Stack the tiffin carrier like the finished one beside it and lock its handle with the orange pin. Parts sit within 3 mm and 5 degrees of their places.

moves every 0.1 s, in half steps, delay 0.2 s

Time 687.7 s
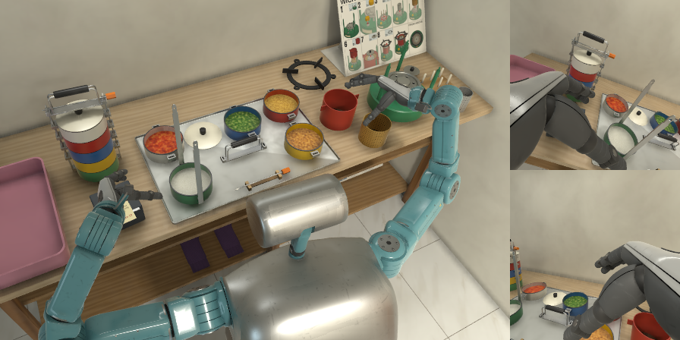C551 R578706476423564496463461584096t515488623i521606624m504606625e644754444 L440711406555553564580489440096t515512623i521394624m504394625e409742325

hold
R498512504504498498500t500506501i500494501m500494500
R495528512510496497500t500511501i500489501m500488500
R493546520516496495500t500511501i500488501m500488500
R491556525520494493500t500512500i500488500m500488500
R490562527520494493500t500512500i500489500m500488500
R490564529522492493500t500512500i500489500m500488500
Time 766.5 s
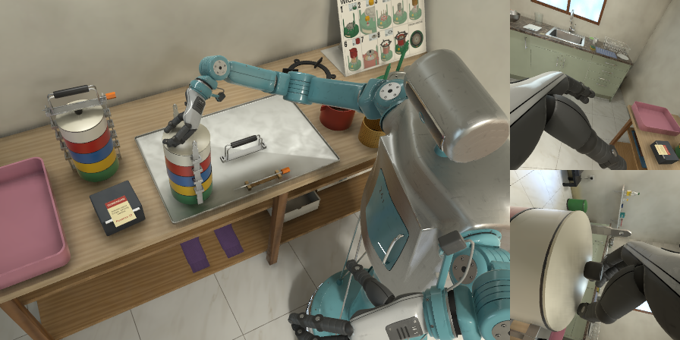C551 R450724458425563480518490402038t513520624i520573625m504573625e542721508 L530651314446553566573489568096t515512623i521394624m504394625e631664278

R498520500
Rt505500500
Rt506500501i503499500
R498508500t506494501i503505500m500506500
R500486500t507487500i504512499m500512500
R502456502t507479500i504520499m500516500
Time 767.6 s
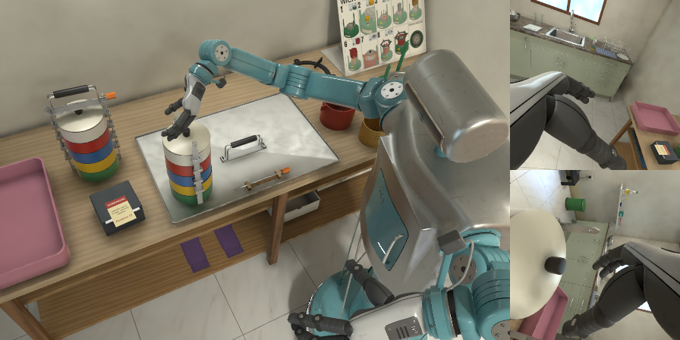C551 R451711459425563482515490402093t519491624i523600625m504598626e540715508 L530651314446553565573489568096t515512623i521394624m504394625e631664278

R494490468500538504500
R491498456500538504500t499500500
R489506447500538504500
R488512441500538504500
R492518438500538504500
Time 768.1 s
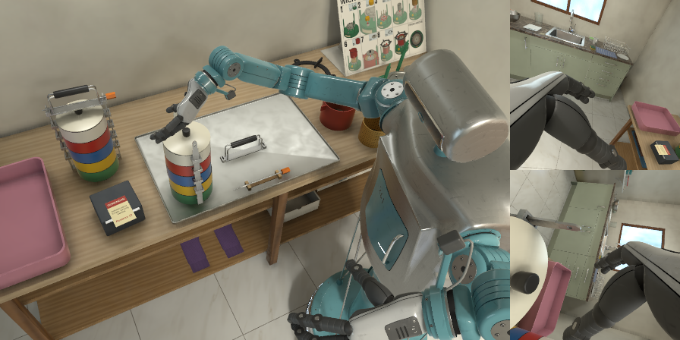C551 R449708452421561508484492402096t516488623i521604625m504606625e539715507 L530651314446553565573489568096t515512623i521394624m504394625e631664278

R494524438500538504500
R496530440500540504500
R499536444500540504500
R503540452500540504500
R505544458500538504500
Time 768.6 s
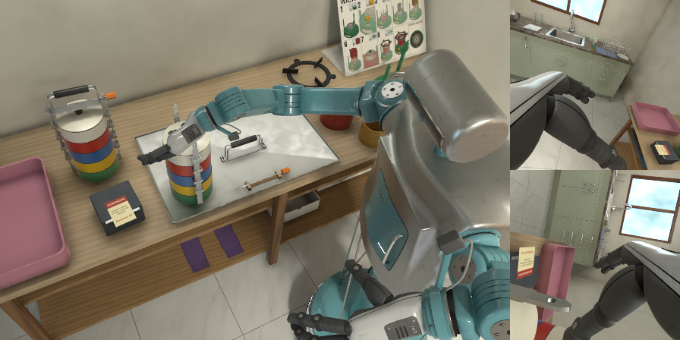C551 R447714437428559536450491414096t515488623i521604625m504606625e532719492 L530651314446553565573489568096t515512623i521394624m504394625e631664278

R508548463500538504500
R510552469502538504500e496516438
R515554477502540504500
R515554485500540504500
R517558491500538504500
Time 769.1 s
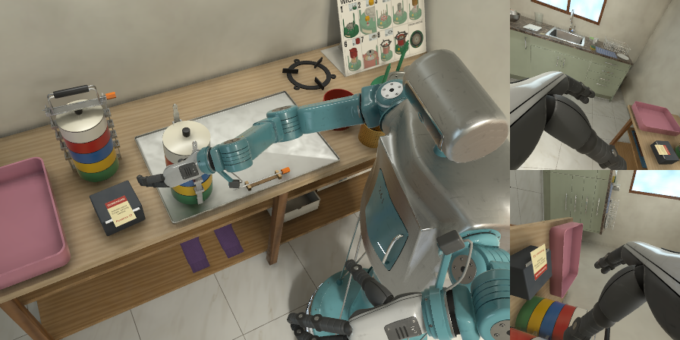C551 R450727427443556560423490437096t515488623i521604625m504606625e530725474 L530651314446553565573489568096t515512623i521394624m504394625e631664278

R520562497502538504500
R520564503502538504500
R521566509500538502500
R521564513500538502500
R521562515500536504500
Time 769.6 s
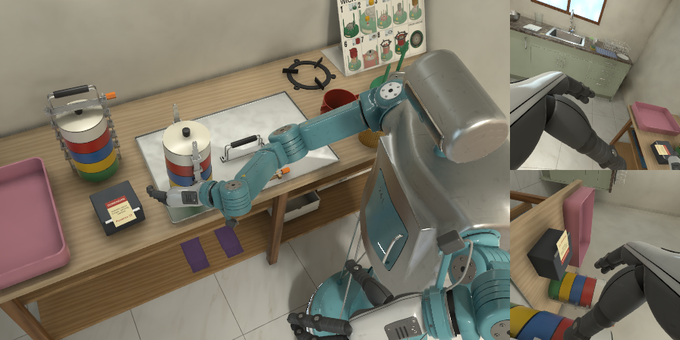C551 R456743427466554577406487468096t515488623i521604625m504606625e532730459 L530651314446553565573489568096t515512623i521394624m504394625e631664278

R519556515500532504500
R515544513500528502500
R511532509500520500500
R506522506500514500500e499490486
R504514504500508500500
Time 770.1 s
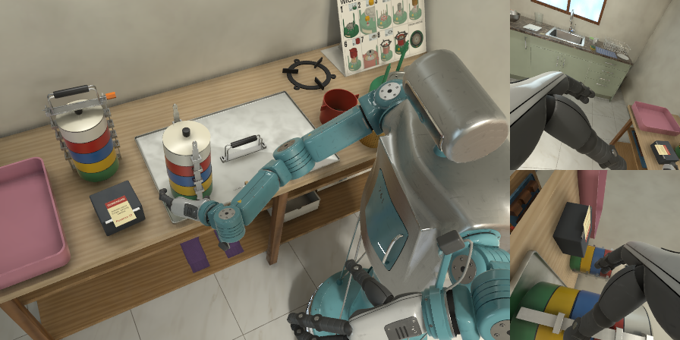C551 R462757431490554584401484498096t515488623i521604625m504606625e536733449 L530651314446553565573489568096t515512623i521394624m504394625e631664278

hold
hold
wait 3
R498500502
hold
hold
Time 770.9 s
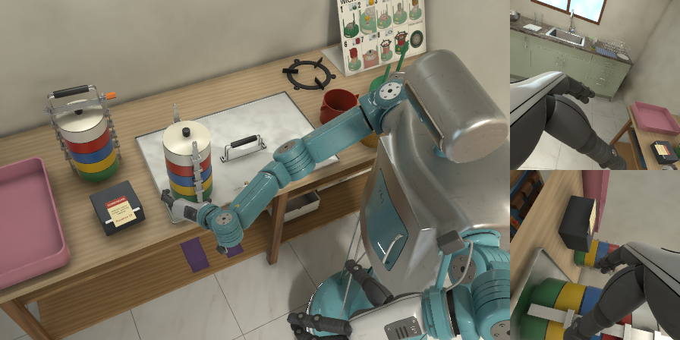C551 R462759432494553584401484503096t515488623i521604625m504606625e536732446 L530651314446553566573489568096t515512623i521394624m504394625e631664278

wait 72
R500500502
R499500518
R500502536502500502500
R501502546
R501502546502502502500
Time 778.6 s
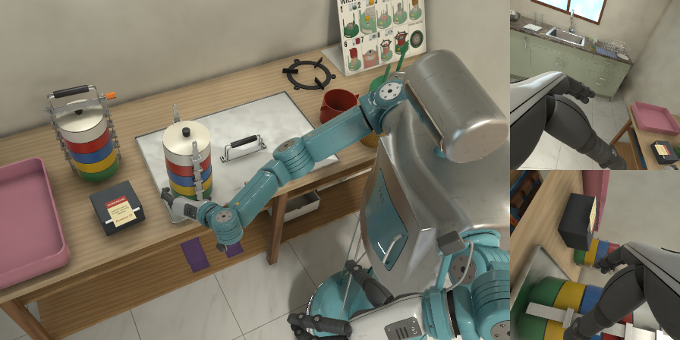C551 R462759434494553584401484503096t515488623i521604625m504606625e535733448 L530651314446553566573489568096t515512623i521394624m504394625e631664278

R500502536
R503500524
R507500514
R507502510
R506502506
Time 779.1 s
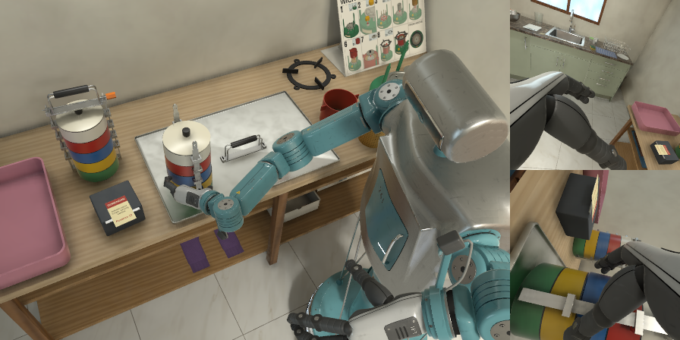C551 R463760444494552585402483503096t515488623i521604625m504606625e536736458 L530651314446553566573489568096t515512623i521394624m504394625e631664278

R506502504
R504502504500500500500
hold
hold
Rm500496500
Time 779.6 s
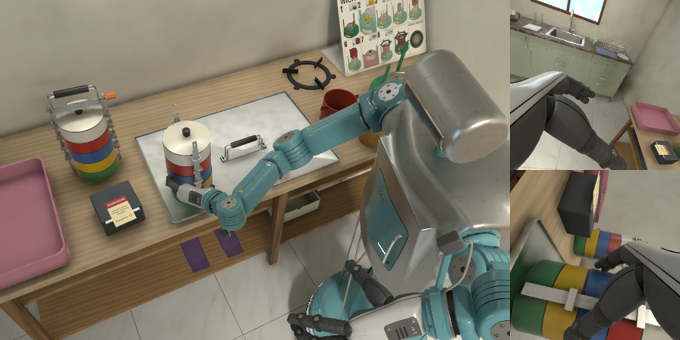C551 R464760445493552585402483503096t515488623i521604625m504609625e536737460 L530651314446553566573489568096t515512623i521394624m504394625e631664278

Rm499496501
Rm499495501
R502500502
hold
Rm499494501
hold
hold
Rm499493501
hold
Rm499492502
hold
hold
hold
Rm499492501
Rm499491501
hold
hold
hold
hold
hold
Rm499491501
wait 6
Rm499491502
hold
hold
hold
hold
Rm499490501
hold
hold
R504502506
R506502508
R508502507
R509502509
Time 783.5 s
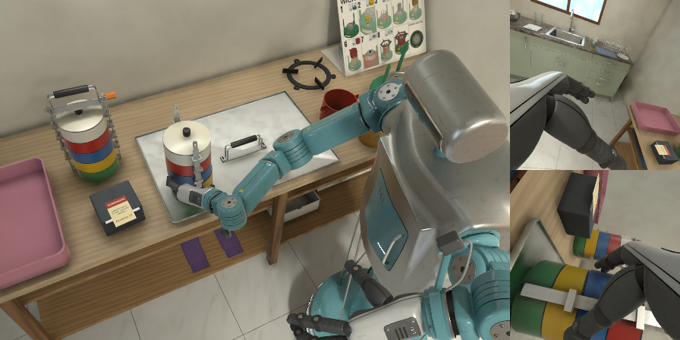C551 R464760444492552585402483502096t515488623i521604625m504606625e536737461 L530651314446553566573489568096t515512623i521394624m504394625e631664278

R509504509m498491501
R511504509
hold
hold
Rm499491501
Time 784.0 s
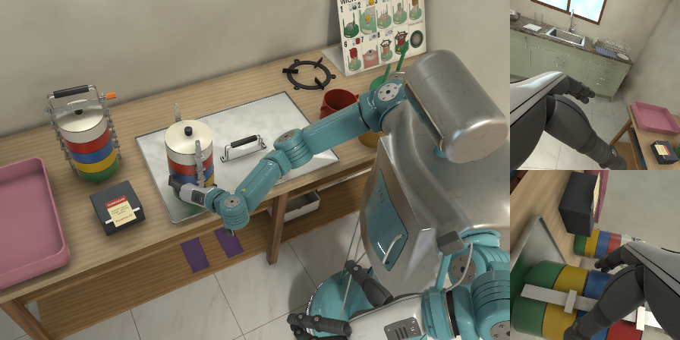C551 R466760445492552585402483501096t515488623i521604625m504606625e537738462 L530651314446553566573489568096t515512623i521394624m504394625e631664278

hold
hold
hold
hold
hold
hold
hold
hold
hold
Rm500492501
hold
hold
hold
hold
hold
hold
R502502506
hold
hold
hold
hold
hold
hold
hold
hold
Rm499492501
Rm498492502
hold
hold
hold
hold
hold
Rm499492501
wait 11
Rm500492500
hold
hold
hold
hold
hold
Rm499493501
Rm499493502
hold
hold
hold
hold
Rm498492501
hold
hold
hold
Rm499493502
hold
hold
hold
hold
hold
Rm499493501
hold
hold
hold
hold
hold
Rm499493500
hold
hold
hold
hold
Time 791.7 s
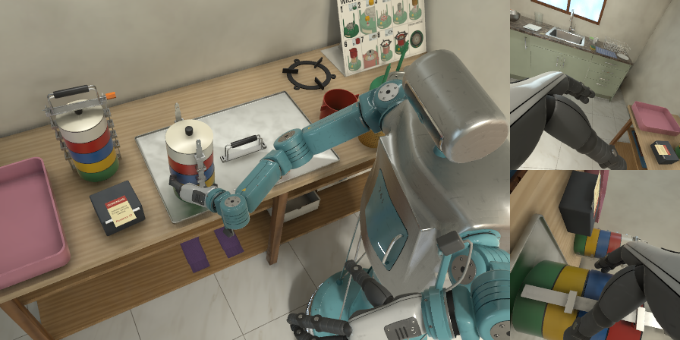C551 R466760445492552585402483502096t515488623i521604625m504606625e537739462 L530651314446553566573489568096t515512623i521394624m504394625e631664278

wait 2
R502506508500500506500
R503508510503496512500
R503510510503494516500m499493502
R500510508503496514500
R500506508502498508500
hold
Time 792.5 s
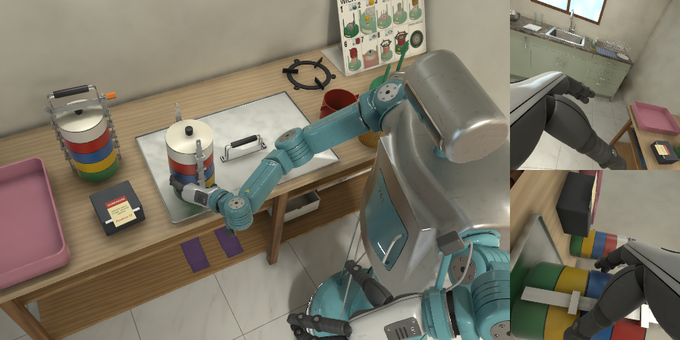C551 R466761446485550585403476497096t515488623i521604625m504606625e538741465 L530651314446553566573489568096t515512623i521394624m504394625e631664278

R502502506m499494501
hold
Rt502509501
Rt503516503
Rt503518503
Rt502517501
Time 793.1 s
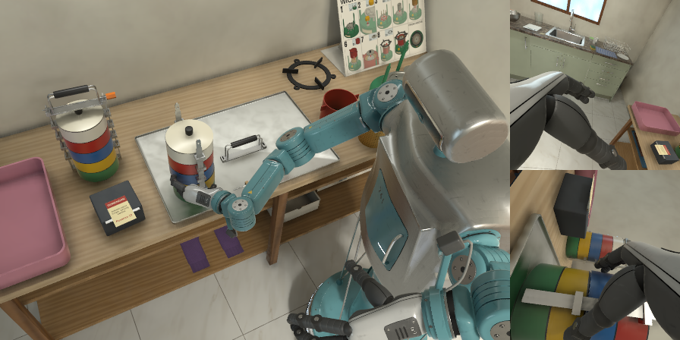C551 R466762446482548586404472495096t515490623i521604625m504606625e539741466 L530651314446553566573489568096t515512623i521394624m504394625e631664278

Rt502515500
R500502504t503518500
R498502504498502502500t503518499
Rt503518499
R500500502t503518498
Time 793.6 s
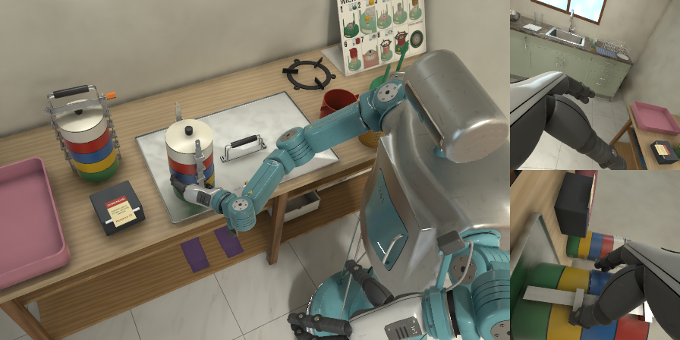C551 R466762447482548586404473495084t518508625i521604625m504608625e539741467 L530651314446553566573489568096t515512623i521394624m504394625e631664278

Rt503518497
Rt503518497
Rt503518497m499491502
Rt503517497
Rt502512497
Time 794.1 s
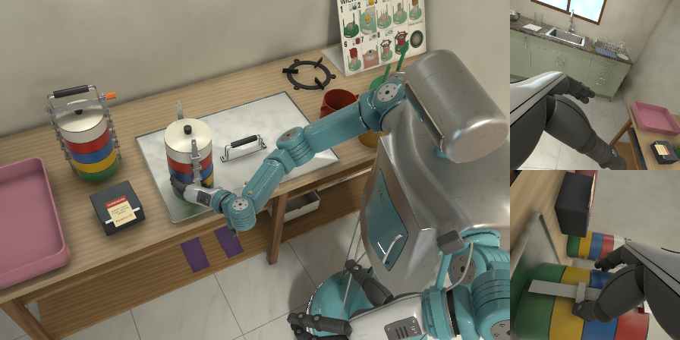C551 R466762447482549586404472495074t520518625i521604625m504609625e539742467 L530651314446553566573489568096t515512623i521394624m504394625e631664278

Rt501508498
Rt500496500i501504499m500508498
Rt498484501m500509497
Rt498486501i501504498m500509497
Rt497485501i501506498m500509497
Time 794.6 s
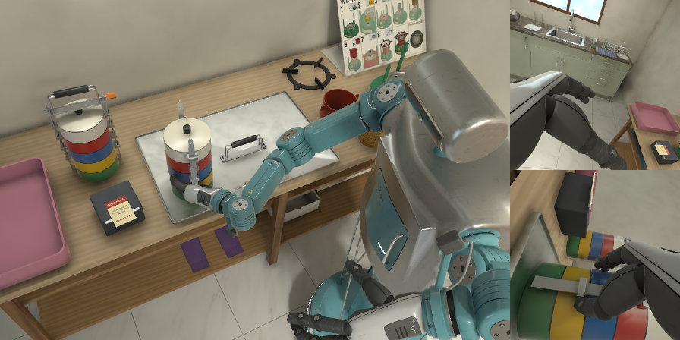C551 R466762447482549586404472495069t521524624i521605625m505609625e539742467 L530651314446553566573489568096t515512623i521394624m504394625e631664278

Rt498487500i501507497m500505499
Rt498488499i501509496m500504499
Rt498488499i500507496m500503500
Rt498491499i500506497
Rt499493499i500505497
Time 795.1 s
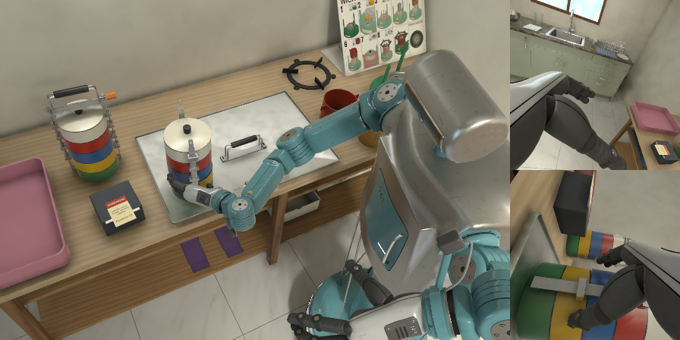C551 R466762447482549586404472496096t517502625i523614621m505622622e539742467 L530651314446553566573489568096t515512623i521394624m504394625e631664278

Rt499492498
Rt499490497
Rt499491497i500503498
Rt499494498m500501500
Rt499495498i500502499
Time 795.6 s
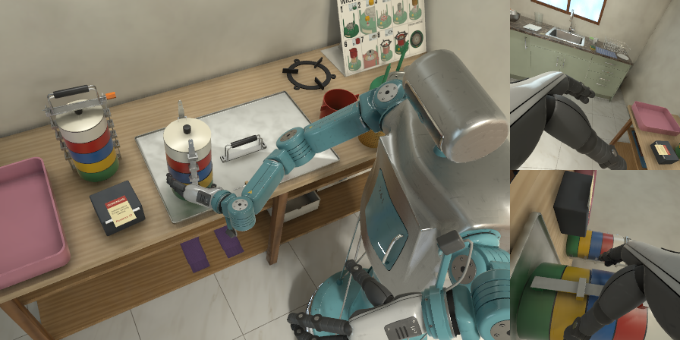C551 R466762447482549586404472496096t515488623i523619618m505625622e539742467 L530651314446553566573489568096t515512623i521394624m504394625e631664278

R500500502504496500500
R500502506508494498500t500497499
R503502510510492497500
R503502510510490497500
R500502508510490499500
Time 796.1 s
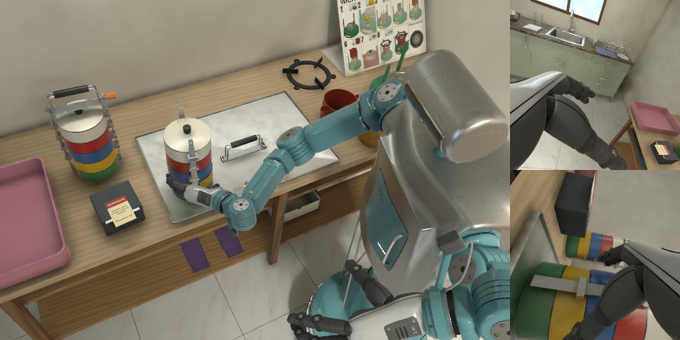C551 R466762448480546586404472493096t514480620i523621617m505626622e539742468 L530651314446553566573489568096t515512623i521394624m504394625e631664278

R500502508510490499500
R502502508510490497500
R503502510510492497500e499494522
R501502510510492499500
R501500510508492500500
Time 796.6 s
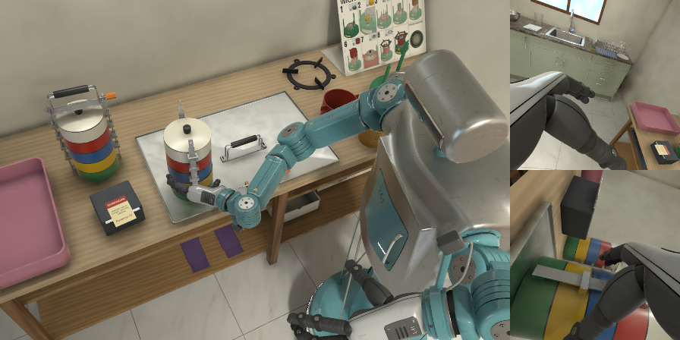C551 R466762450473539588405475482096t515479620i523621617m505626622e541742473 L530651314446553566573489568096t515512623i521394624m504394625e631664278

R499502510506494498500
R497500512
R497500514
R497500512
hold
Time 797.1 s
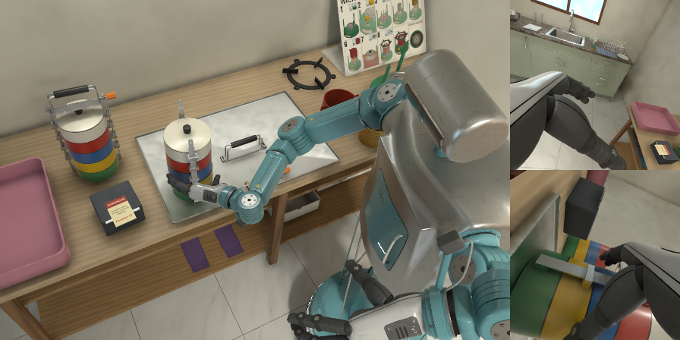C551 R466762453468533589406478475096t515479619i523621617m505626622e541742478 L530651314446553566573489568096t515512623i521394624m504394625e631664278

hold
R500500502t500503502
Rt502514505i499490505m500492502
Rt502515504
Rt502513503i499491505m500492502
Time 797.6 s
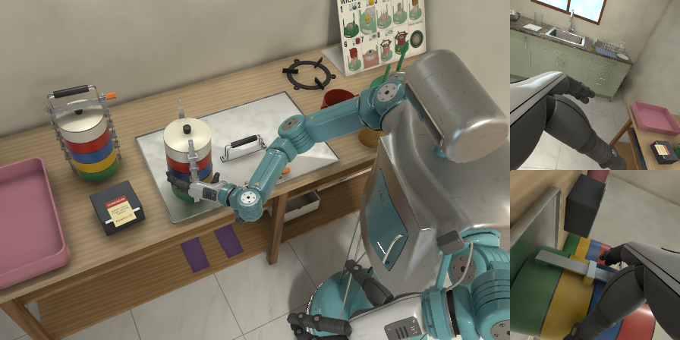C551 R466762455469533589406478475096t515479620i523621617m505626622e541741479 L530651314446553566573489568096t515512623i521394624m504394625e631664278

Rt500505500i499494503m499491502
R500500500t498502500i499494503m499488503
Ri499492504m498486504
Ri499491503m498485503
Ri499491503m498485503
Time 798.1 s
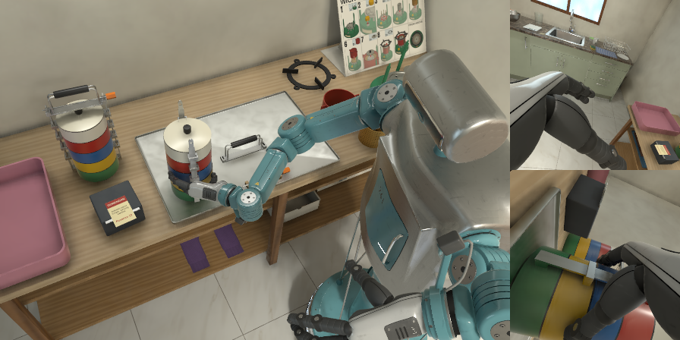C551 R465762454468534589406478475096t516490622i522612622m504618623e541741479 L530651314446553566573489568096t515512623i521394624m504394625e631664278

Ri500494502m499485503
Ri500494502m500487503
Ri501494502m500490503
Rm501492503
Rt501511502i501491503m501489502
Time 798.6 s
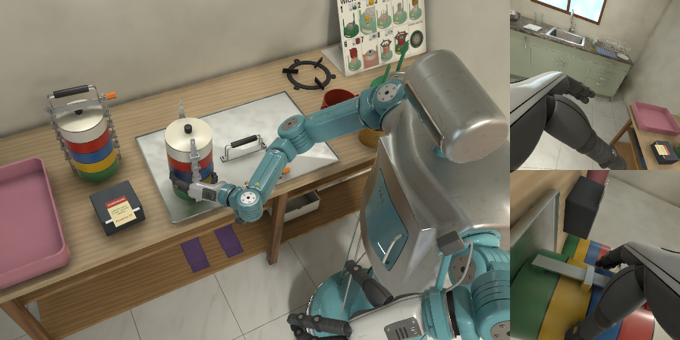C551 R465762454468533589406478474096t514488622i521606624m504613625e541741479 L530651314446553566573489568096t515512623i521394624m504394625e631664278

Rt504521504i500489503m501488502
Rt505527504i499487504
Rt506527504i498485504m499488502
Rt506527503m498488502
Ri497492502m498488502
Rt503519501i497504499m498491501
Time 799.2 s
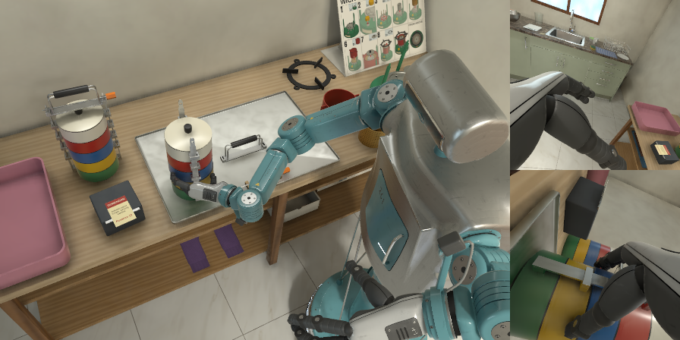C551 R466762453468534589406478474095t517496625i522601626m505610625e541741479 L530651314446553566573489568096t515512623i521394624m504394625e631664278

Rt503516500m498497499
Rt503517499i499507498m499501498
Rt503519499i502506498m499505498
Rt503520498i502505498m500507498
Rt503519498i502502499m501506499
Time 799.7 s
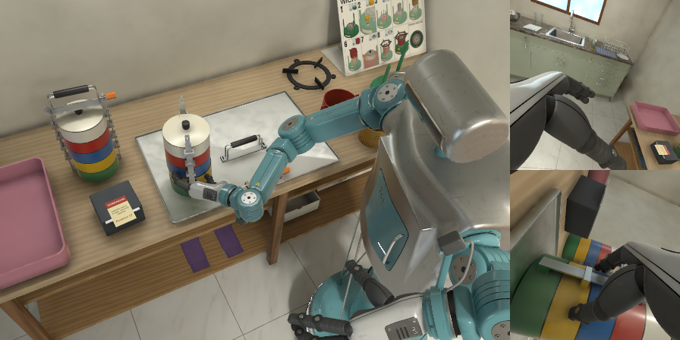C551 R466762454469534589406479475078t521512626i519602625m503608624e541741479 L530651314446553566573489568096t515512623i521394624m504394625e631664278

Ri501503499m503504501
Ri501506498m501498502
Ri501506498m500496502
R496498494i501506498m499495501
R497496476i500499500m499495500
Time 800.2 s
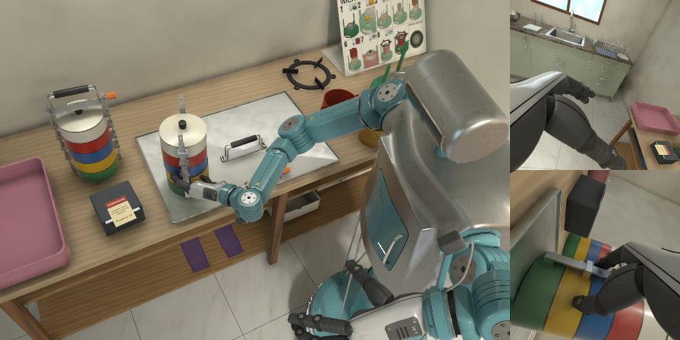C551 R466762454469534589406478475069t524525626i521605625m505613625e541741479 L530651314446553566573489568096t515512623i521394624m504394625e631664278

R498492460t500506499i500497501
R499492450t500505499i499494502m500499500
R501494454m500501500
R500496466
R499496482i500498500m500501500
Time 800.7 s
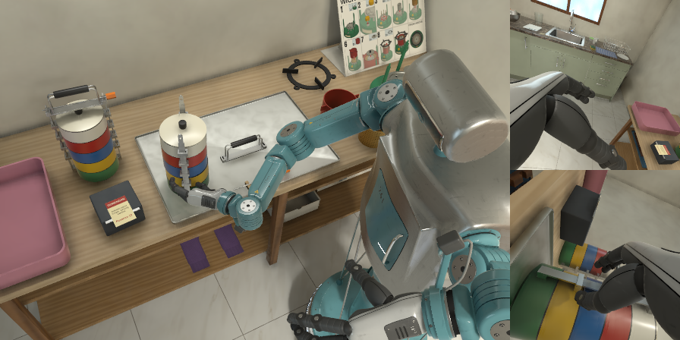C551 R465761446469534589406478475058t524533624i521604625m504608625e540741472 L530651314446553565573489568096t515512623i521394624m504394625e631664278

R500498492i500499500
hold
hold
hold
R510488499500494498500t491485501i500494500m500491500
R520472499498486496500i500489500m500486500
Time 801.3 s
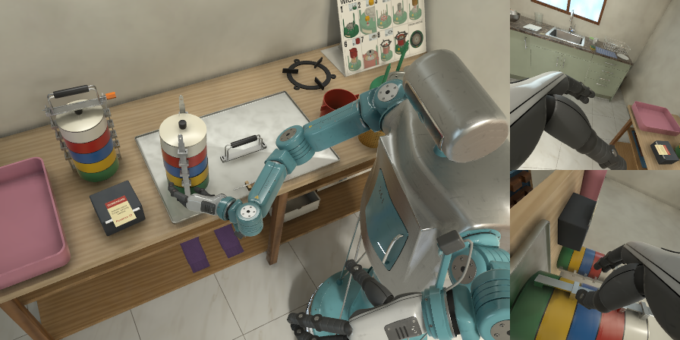C551 R465760442469533589406478475055t524535624i521601625m504610625e539741468 L530651314446553565573489568096t515512623i521394624m504394625e631664278

R530454500498476494500i500489500m500487500
R534442504498470492500i500489500m500488500e500482570
R533434510497468490500i500489500m500487500e499474576
R529430518495466490500i500489500m500488500e503468578
R522426527495466490500i500489500m500488500
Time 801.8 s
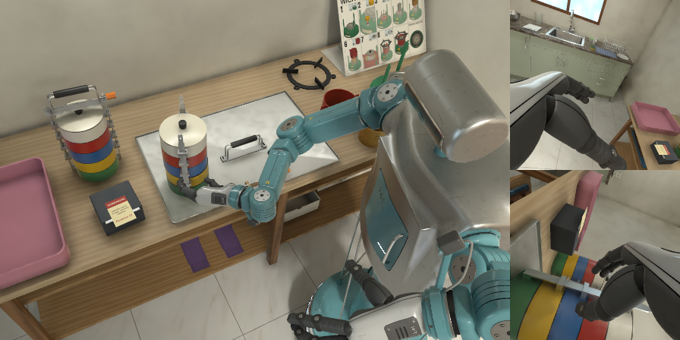C551 R471752442456537582410481460056t516521625i521588626m504595625e540740479 L530651314446553566573489568096t515512623i521394624m504394625e631664278

R516424535497466490500i500495500m500488500
R509424544497466490500t500498500m500497501
R503424550497466490500t500507499i500495499m500500499
R495426554497466490500t500501500i500498500m500498500
R487430557495466488500t500504499i500496499
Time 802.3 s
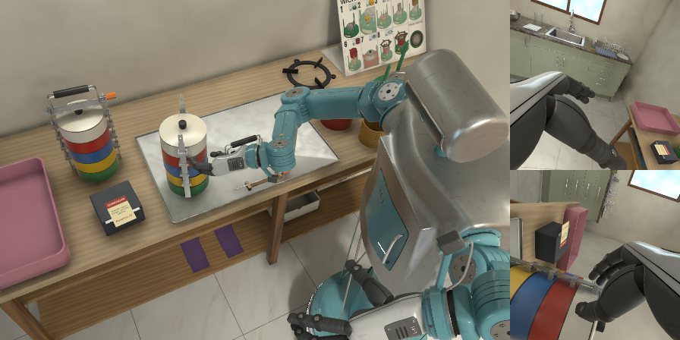C551 R475732449436544563426487434041t516520625i521576626m504577625e542729502 L530651314446553566573489568096t515512623i521394624m504394625e631664278

R479436557495466488500t500510498i500493499m500493500
R473446556495466490500t500498500i500501500m500497500
R467460548495466490500m500499500
R460474540495466488500
R460490531495466488500
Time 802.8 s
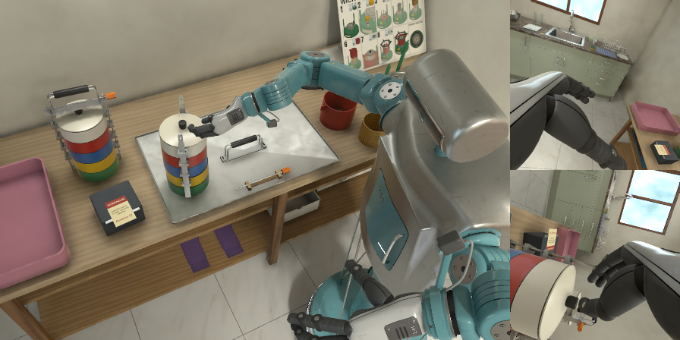C551 R471715463424552539450491414028t516528623i521569625m504573625e554712524 L530651314446553566573489568096t515512623i521394624m504394625e631664278

R463500522496468492500
R471506514498474494500
R478508507498480494500
R486506503498484496500
R492502502498490498500
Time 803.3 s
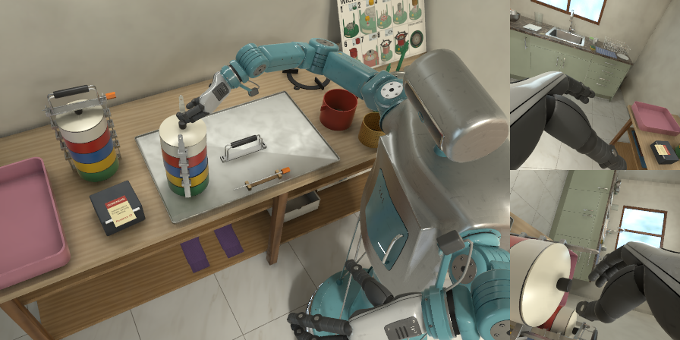C551 R461712470421560514475491404037t515521624i521573625m504573625e557706527 L530651314446553566573489568096t515512623i521394624m504394625e631664278

R496502500500496498500
hold
hold
hold
R502512500
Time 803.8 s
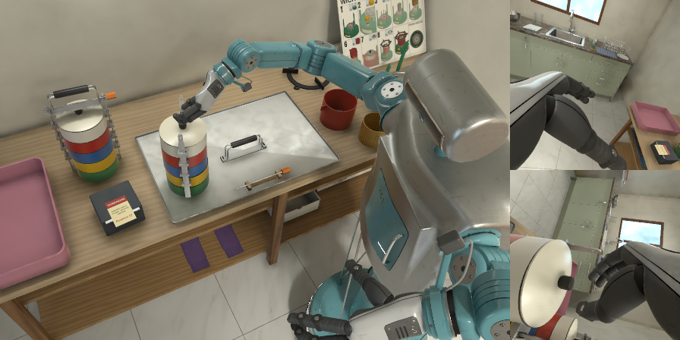C551 R459713470422562507483490402037t515521624i521573625m504573625e556706526 L530651314446553566573489568096t515512623i521394624m504394625e631664278

R504526498
R502534498
R500534500
R500528500
R502518500
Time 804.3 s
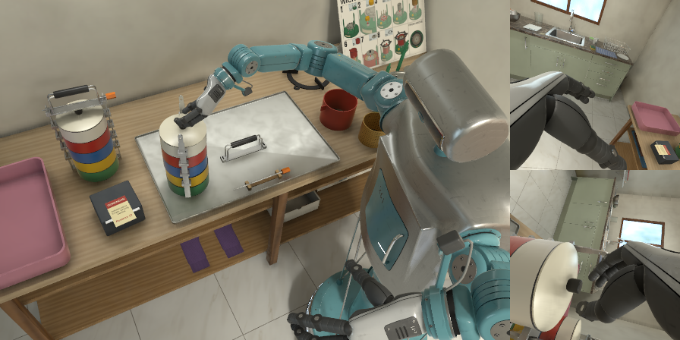C551 R460717470422562507483490402037t515521624i521573625m504573625e557708527 L530651314446553566573489568096t515512623i521394624m504394625e631664278

R502510500
hold
hold
hold
Rt501511501i501494501m500494502
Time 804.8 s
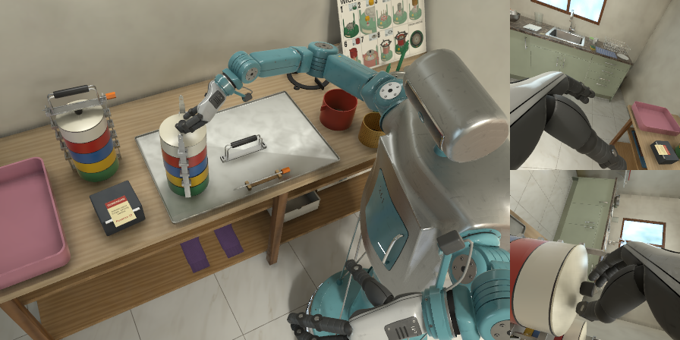C551 R460722470422562508483490402037t515521624i521573625m504573625e558709527 L530651314446553566573489568096t515512623i521394624m504394625e631664278

Rt502519497i501487497m500488495
Rt502520496i501487497m500487495
Rt503521494i500487496m500488495
Rt502520493i500487496m501489494
Rt502521493m501489494
R500500500t501522492
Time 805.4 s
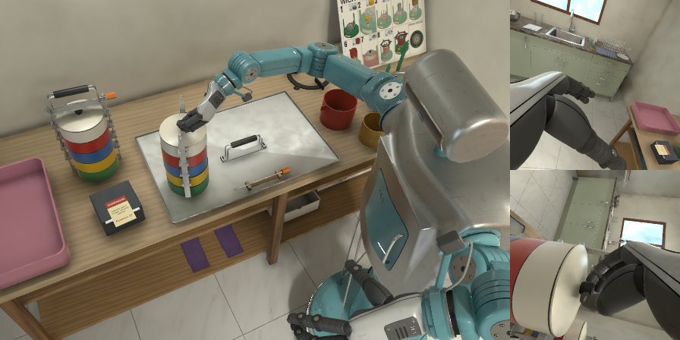C551 R460721470422562508483490402013t517535623i523565624m504561622e558709527 L530651314446553566573489568096t515512623i521394624m504394625e631664278

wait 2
R500478500
R500454500e492482498
R500426500
R500416502
R499424516
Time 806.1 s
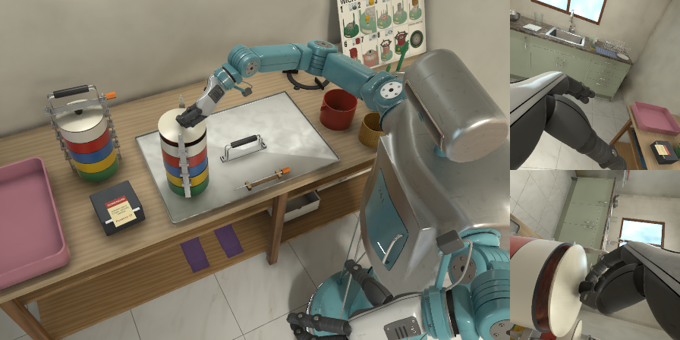C551 R460715470422562508483490402012t517536624i524565624m504561622e557707527 L530651314446553566573489568096t515512623i521394624m504394625e631664278

R496442536
R494456566
R494464591
R492476605
R490492607502500500500
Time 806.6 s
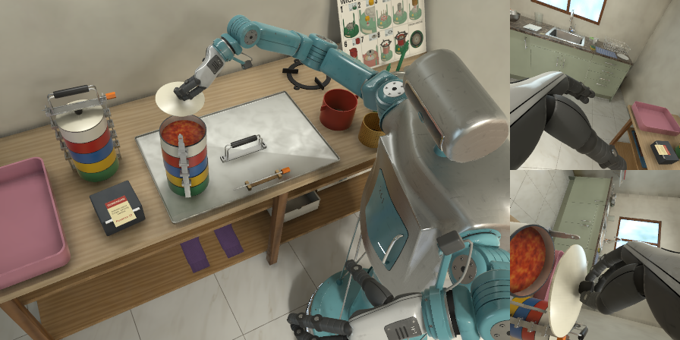C551 R459698480422562507483490402012t517536624i524565624m504561622e555702526 L530651314446553566573489568096t515512623i521394624m504394625e631664278

R488514603502500498500
R488536595
R489564577
R491586557e521518511
R494600532e523522511
